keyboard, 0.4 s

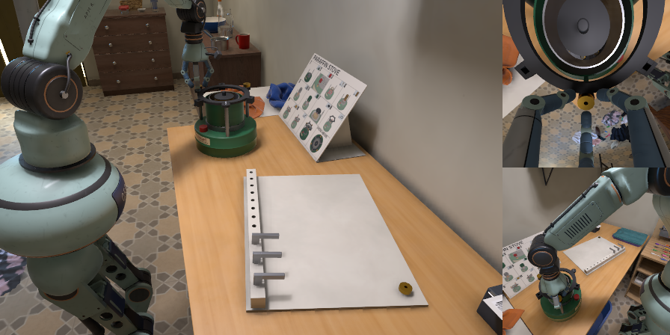R -195 424 1242, 0 100 0, -81 0 -59, 37, tips 0 -27 146, 23 13 146, -22 13 146. Base. Camera 644, 0 53 85, 100 1 0

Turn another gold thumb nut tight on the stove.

> q13
